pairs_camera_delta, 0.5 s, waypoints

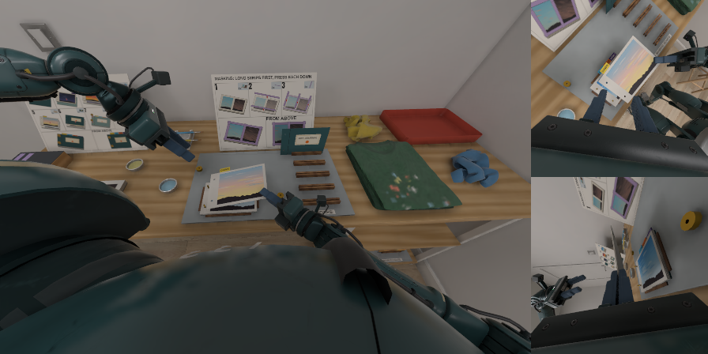R -1 48 510, -71 -46 53, 21 57 79, 1. L -195 -66 433, 43 46 78, 48 61 -63, 44. Base. Head 22 50. Camera 537, 0 -64 -77

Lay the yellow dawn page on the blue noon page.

R: position x=-6 y=+7 z=+33 rotation rx=-2.5 ry=+1.0 rz=-0.1 grip=-1 | L: position x=+1 y=+55 z=+79 rotation rx=+4.2 ry=-14.4 rz=-13.1 grip=+62 | base forward=+0 left=+0 turn_left=+0.0 | head pan=-0.1 tilt=+0.0
